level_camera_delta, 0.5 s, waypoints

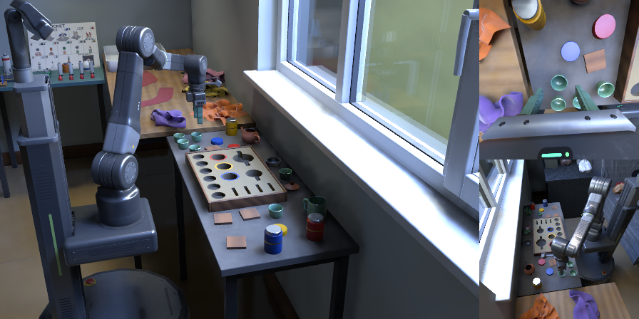R -171 738 2013, 0 100 -1, 28 -1 -96, 64. Base. Camera 1584, 0 42 91, 100 0 0

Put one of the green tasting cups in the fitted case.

R491544499500500500500
